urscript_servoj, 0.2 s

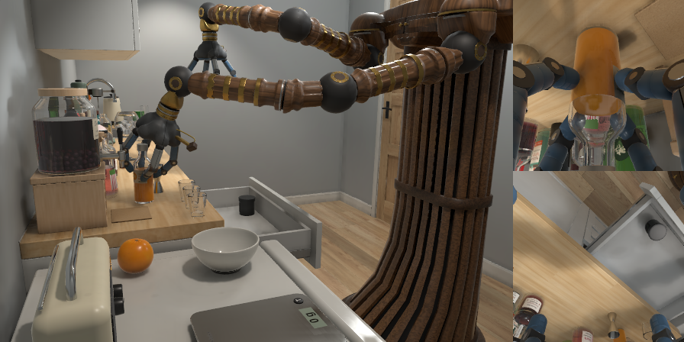R joints -28 102 80 92 78 99 24, 693 -426 1230, 0 0 -100, 0 100 0, 195, tips 0 -110 179, 109 0 179, 0 109 179, -109 0 179. L joints 7 73 -56 41 59 -70 -59, 1009 19 1007, 36 -30 -88, -3 94 -33, 52, tips 0 36 178, 38 -1 178, 0 -35 178, -34 0 178. Torso joints 365. Camera 1097 1228 1261, -33 -92 -22, -94 34 0
servoj([-0.4929, 1.7734, 1.3905, 1.6142, 1.3612, 1.7361, 0.4147]) # right
rq_move(0) # right
set_thumb([0.000, -0.110, 0.179]) # right
set_index([0.109, 0.000, 0.179]) # right
set_middle([0.000, 0.109, 0.179]) # right
set_ring([-0.109, 0.000, 0.179]) # right
servoj([0.1214, 1.2707, -0.9769, 0.7231, 1.0359, -1.2205, -1.0296]) # left
rq_move(187) # left
set_thumb([0.000, 0.036, 0.178]) # left
set_index([0.038, -0.001, 0.178]) # left
set_middle([0.000, -0.035, 0.178]) # left
set_ring([-0.034, 0.000, 0.178]) # left
set_torso([0.365])

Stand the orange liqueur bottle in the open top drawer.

servoj([0.1238, 1.2750, -0.9744, 0.7290, 1.0359, -1.2275, -1.0268]) # left
rq_move(208) # left
set_thumb([0.000, 0.007, 0.162]) # left
set_index([-0.002, 0.000, 0.155]) # left
set_middle([0.000, 0.005, 0.154]) # left
set_ring([0.005, 0.000, 0.154]) # left
